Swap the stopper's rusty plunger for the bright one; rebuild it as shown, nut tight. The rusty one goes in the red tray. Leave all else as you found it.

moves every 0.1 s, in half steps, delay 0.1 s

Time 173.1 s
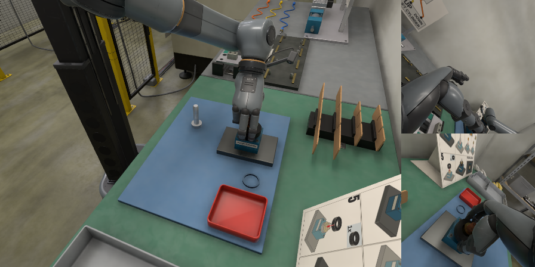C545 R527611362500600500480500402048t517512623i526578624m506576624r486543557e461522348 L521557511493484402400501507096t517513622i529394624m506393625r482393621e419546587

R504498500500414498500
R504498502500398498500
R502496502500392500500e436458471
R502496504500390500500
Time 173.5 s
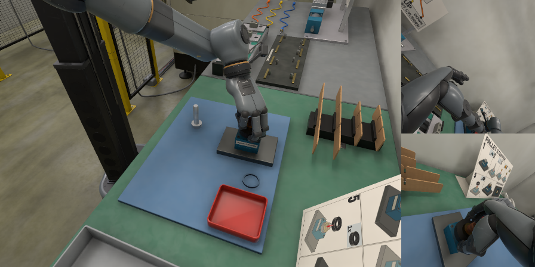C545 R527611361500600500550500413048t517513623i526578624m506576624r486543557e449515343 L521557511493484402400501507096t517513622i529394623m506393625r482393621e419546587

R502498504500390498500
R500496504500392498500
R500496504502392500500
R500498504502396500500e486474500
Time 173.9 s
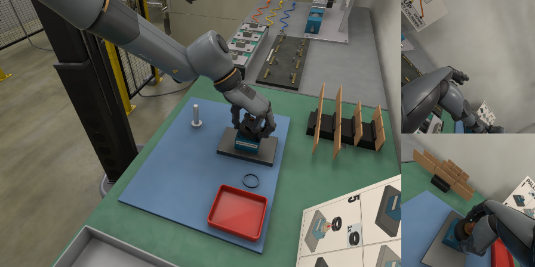C545 R527611361499600499597500478048t517513623i526579624m506577624r486543557e437509340 L521557510493484402400501507096t517513622i529394623m506393625r482393621e419546587

R498498504502408500500
R498498506502420500500
R500498506502420498500e548472514
R498496504500408498500e556486515
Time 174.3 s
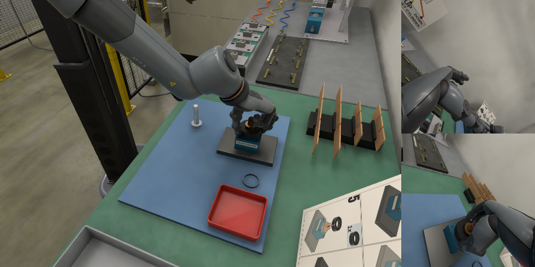C545 R528611362501600500591499542049t517513623i526579624m506577624r486543557e442503342 L521558511493484402400501506096t517513622i529394624m506393625r482393621e419546587

R498496502500396502500e560512515
R496498500500392504500 L500500500
R496498500500392502500
R496496500500392502500
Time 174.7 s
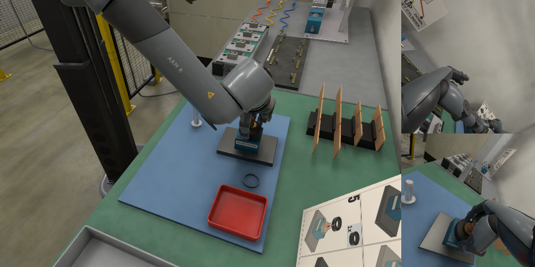C545 R528611362501600500532500595048t517513623i526579624m506577624r486543557e457507346 L521558511494484402400501506096t517513622i529394624m506393625r482393621e419546587

R496496500500392502500
R496498498498392502500e570542543 Le502500500
R496498498498392502500
R496498498498392502500
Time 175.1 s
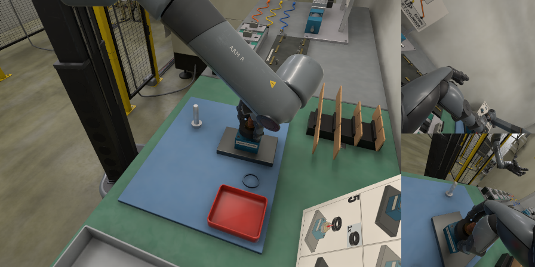C545 R528611362501600500452500588049t517513623i526579624m506577624r486543557e472515355 L521558511494484402400501506096t517513622i529394623m506393625r482393621e419546587

R498498498498392500500
R498498498498394500500
R498498498498392500500
R498498498498392500500e522478522
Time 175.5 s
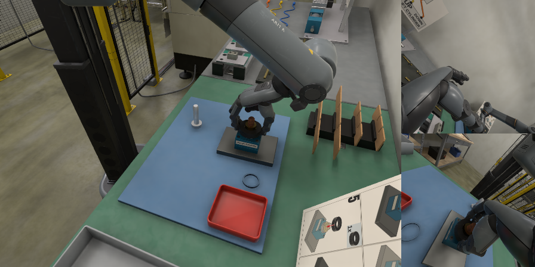C545 R527611362500600501403500525049t517513623i526579624m506577624r486543557e482515364 L521558511493484402400501507096t517513622i529394624m506393625r482393621e419546587

R500498498496392500500 L498498500
R502498498496390500500
R502498498498392500500e498458500
R502498498500392500500e484464484
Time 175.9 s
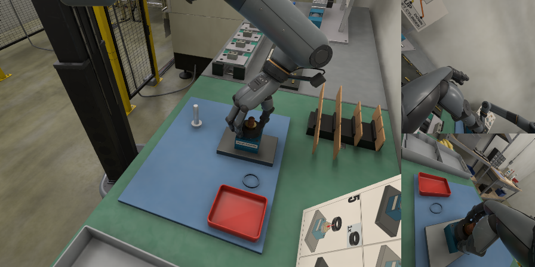C545 R527611362499600500416500446048t517513623i526579624m506577624r486543557e483507366 L521557511493484402400501507096t517513622i529394624m506393625r482393621e419546587

R502498498500392498500
R502498500500392498500t503530494i499482497m500484496e472458476
R502498500498392498500e464464470
R502498500498392498500e452474460
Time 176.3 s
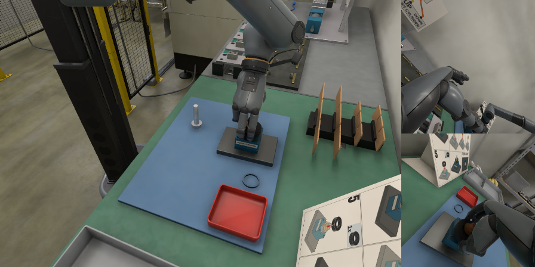C545 R527611362500600500482500402049t517513623i526578624m506577624r486543557e477499361 L521557511493484402400501507096t517513622i529394623m506393625r482393621e419546587

R502498500500390500500
R502498502500390500500e429484451
R500498502500400498500
R500498504500416498500
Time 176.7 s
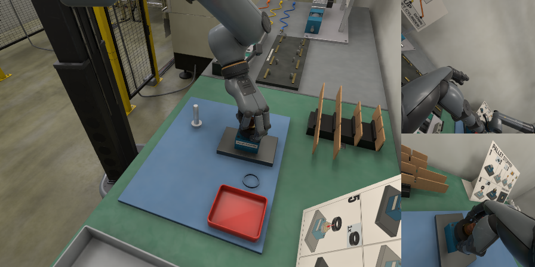C545 R527611362500600500559500419049t517512623i526578624m506577625r486543557e463496351 L521557510493484402400501507096t517513622i529394623m506393625r482393621e419546587

R500498504500436500500e448500473
R500498504500458500500
R498498504500478500500
R500498504500492500500
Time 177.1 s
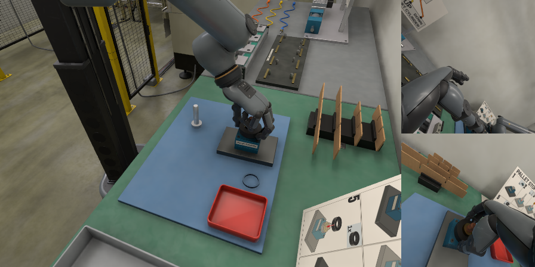C545 R527611362500600500583500445049t517513623i526578625m506577625r486543557e455495347 L521557510493484402400501507096t517513622i529394624m506393625r482393621e419546587

hold
hold
R500498502500500500500
hold
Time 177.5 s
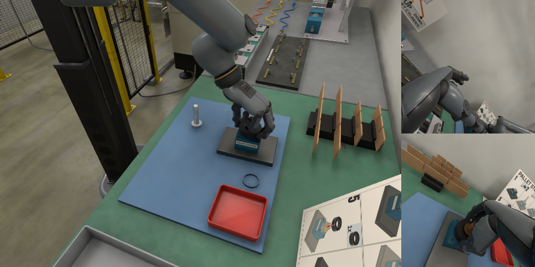C545 R527611362500600499584500446049t517512623i526578625m506577625r486543557e455495347 L521557511493484402400501507096t517513622i529394624m506393625r482393621e419546587

hold
hold
Rt502522497i499488498m500489497
R498498504502506500500t501507500i500496500m500497500
R498498504502512500500t500499500i500501500m500501500
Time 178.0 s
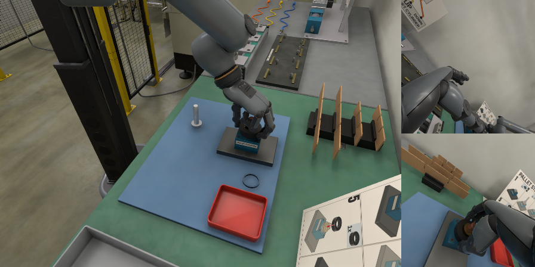C545 R527611362500600499584500446050t517512624i526578625m506577625r486543557e455495347 L521557511493484402400501507096t517513622i529394624m506393625r482393621e419546587

R498498504502522500500t500499500i500502500m500501500
R500498502500546500500t500498500i500502500m500501500
R500500500500570500500t500498500i500502500m500501500
R500500500500592500500t500495499i501505500m500505499r500499502
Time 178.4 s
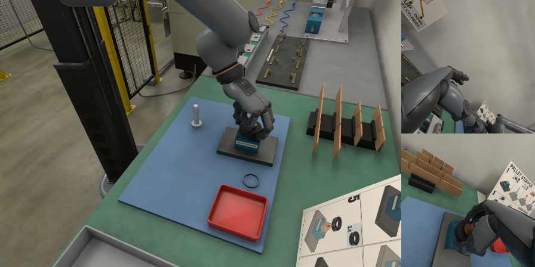C545 R528610362500600500563500422055t516510624i527581625m506581625r486543557e460497349 L521557511493484402400501506096t517513622i529394624m506393625r482393621e419546587

R500500500500604500500t500496500i501505500m500507499r500499505e562522533
R498502500500610500500t500498500i500503500m500505499r500499505
R498500500500612502500m500502500r500499506
R498500500502612502500t500501500r500499505
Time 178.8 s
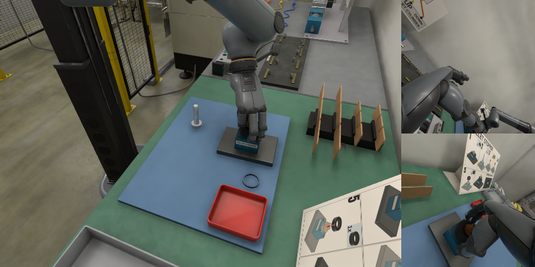C545 R528610362501600500489500401064t516506623i527586625m506587624r487541562e472504356 L521557511493484402400501506096t517513622i529394624m506393625r482393621e419546587

R500500500502612502500r500499504
R498500500500610502500
R500500500500608500500
R500500500502608500500
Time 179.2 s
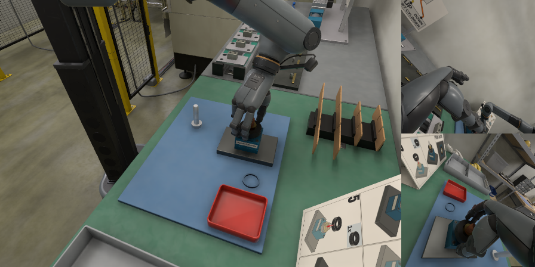C545 R528610362500600499419500442063t516507623i527586625m506587625r487540566e478513361 L521557511493484402400501506096t517513622i529394624m506393625r482393621e419546587

R498500500502608500500t500501500
R498500498502608500500
R498500498502606500500
R498500498502606500500
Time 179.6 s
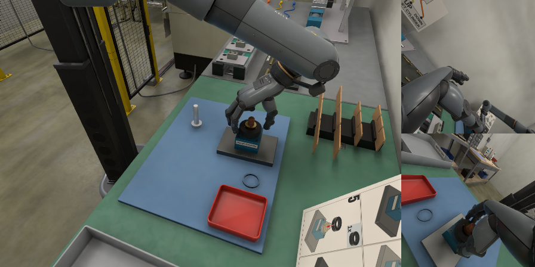C545 R528610362500600500402500520063t516507623i527586625m506587625r487540566e478523361 L521557511493484402400501506096t517513622i529394624m506393625r482393621e419546587

R498500498500608500500e468516472 L500500500
R498500498500608500500
R498500498502608498500
R498500498502608498500
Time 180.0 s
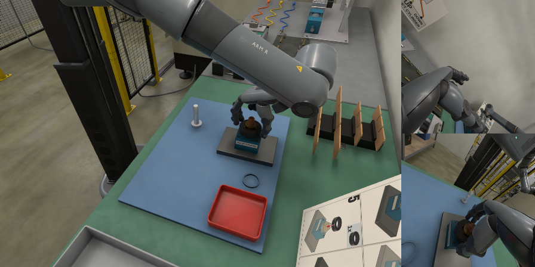C545 R528610362500600499448500585063t516507623i527586625m506587625r487540566e468525353 L521558511493484402400501507096t517513622i529394624m506393625r482393621e419546587

R498500498502608498500
R498500498500608498500
R498498500500608498500e412458459
R498498502502608498500
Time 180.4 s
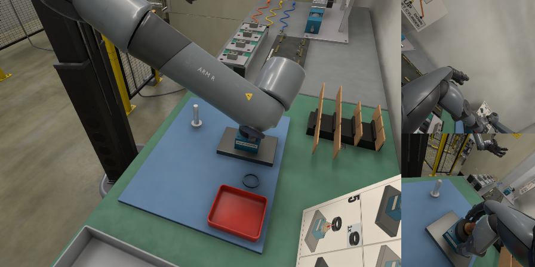C545 R527610362499600499527501596063t516507623i527586625m506587625r487540566e450519343 L521557511493484402400501507096t517513622i529394624m506393625r482393621e419546587

R498500502502608498500
R498500502500608498500
R498498502500602498500
R498498504500574496500
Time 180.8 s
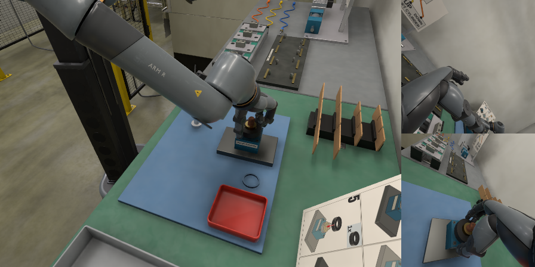C545 R527610361499600500588501547063t516507623i527586625m506587625r487540566e438510340 L521557511493484402400501507096t517513622i529394624m506393625r482393621e419546587

R500498504498542498500
R500500504498528500500
R500500504500526500500
R500500502500528500500
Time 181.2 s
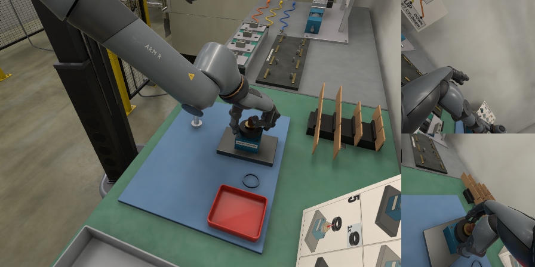C545 R527610362500600500598500521063t516507623i527586625m506587625r487540566e440504341 L521558511493484402400501507096t517513622i529394624m506393625r482393621e419546587

R500500504500528500500
R502496504502526498500e536456518
R502496500502528498500e520472512
R498502494500534500500e510488506
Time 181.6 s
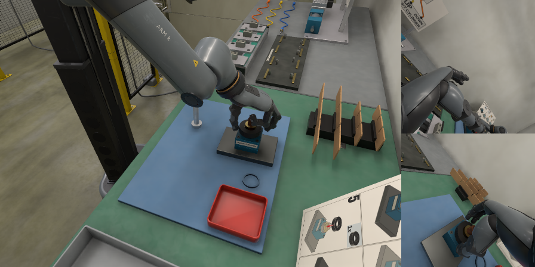C545 R528609363501600501600499500063t516507623i527586625m506587625r487540566e447495344 L521558511493484402400501506096t517513622i529394624m506393625r482393621e419546587

R496504494498540502500e508496504
R496502498498540502500
R498502502498540502500e510502502
R502500502498544500500
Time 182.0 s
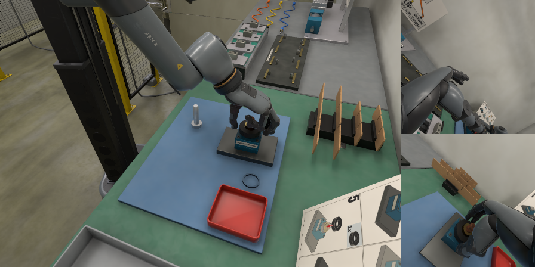C545 R527610362500600500596500470063t516507623i527586625m506587625r487540566e449495345 L521557511493484402400501507096t517513622i529394623m506393625r482393621e419546587

R500502502500566500500e514522500
R502500502500592498500e526542502
R498502502500606500500e538552506
R498500502500608502500
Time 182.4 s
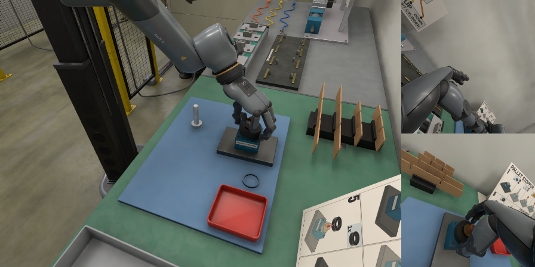C545 R527610362501600500560500420062t516507623i527586625m506587625r487540566e454502345 L521557511493484402400501507096t517513622i529394624m506393625r482393621e419546587

R500502504502608502500
R504500504500608500500
R502500504500594500500
R502500504500574500500
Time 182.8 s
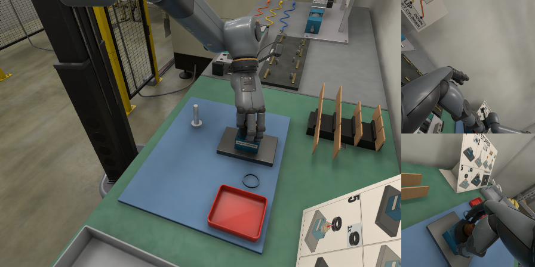C545 R527610362501600500487500401062t516507623i527586625m506587625r487540566e467508351 L521558511493484402400501506096t517513622i529394624m506393625r482393621e419546587

R500500500500550502500
R500500500500532502500
R502500500500516500500
hold
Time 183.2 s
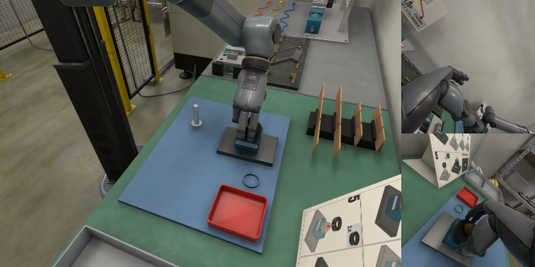C545 R527610362500600500461500408062t516507623i527586625m506587625r487540566e471510354 L521557511493484402400501506096t517513622i529394624m506393625r482393621e419546587

hold
hold
Rt500506500i500495500m500495500
Rt500511500i499490500m500489500
Rt500512500i499488500m500488500
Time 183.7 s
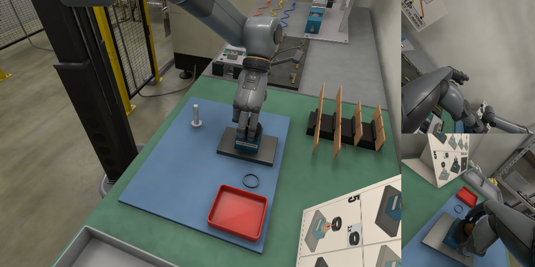C545 R527610362500600500461500408053t516512623i527581625m506582625r487540566e471510354 L521557511493484402400501507096t517513622i529394624m506393625r482393621e419546587

Rt501505500i500498500m500498500
Rt502517498i500494499m500495498r500500498
Rt503529494i499488498m500490496r500500497
R500500500500492500500t502530494i499486498m500488497r500500497e502492502
